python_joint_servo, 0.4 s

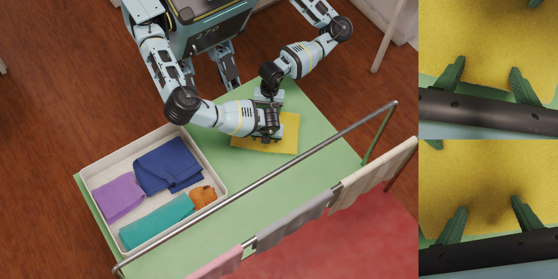R joints 108 12 -114 82 103 -62 -77, 465 -21 804, -18 12 -98, 63 78 -2, 70. L joints 79 27 -87 117 48 -84 50, 381 41 803, 18 -13 -97, -63 -78 -1, 70. Torso joints 443. Base. Camera 1148 -583 2372, -44 21 -87, 50 86 -4
right.servo_j([1.886, 0.214, -1.997, 1.424, 1.796, -1.081, -1.338])
right.gripper.move(0.070)
left.servo_j([1.378, 0.471, -1.519, 2.044, 0.832, -1.473, 0.873])
left.gripper.move(0.070)
torso.move(0.443)
base.move(0.000, 0.000, 0.000)

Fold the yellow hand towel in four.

right.servo_j([1.872, 0.208, -2.000, 1.415, 1.787, -1.073, -1.338])
left.servo_j([1.376, 0.470, -1.520, 2.037, 0.831, -1.468, 0.869])
